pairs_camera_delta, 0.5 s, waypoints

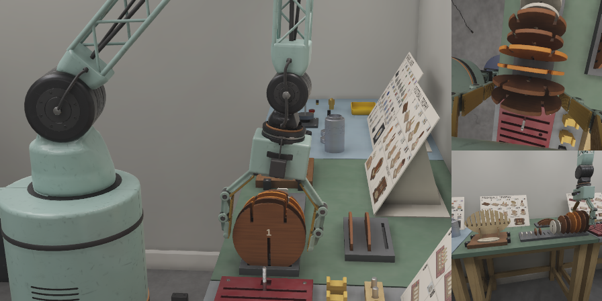R 93 197 1530, -11 94 31, 98 15 -10, 169. Base. Camera 700, -3 -95 -29

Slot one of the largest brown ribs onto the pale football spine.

position x=-1 y=-1 z=+0 grip=-22 | base forward=+0 left=+0 turn_left=+0.0
